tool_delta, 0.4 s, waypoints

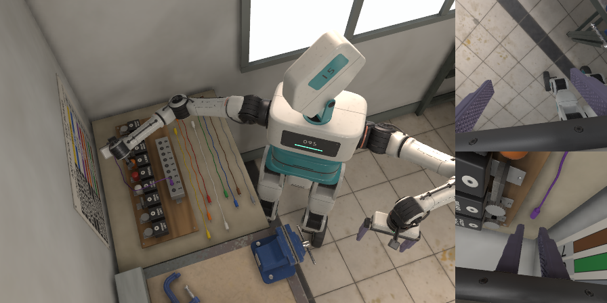R -555 1497 996, -39 70 59, -83 0 -56, 24. L 476 1295 454, 0 100 0, -96 0 29, 128. Base. Camera 1576, -2 85 53, 100 2 0

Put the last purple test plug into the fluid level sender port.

R509506509501500502500 L500500500 B500500500
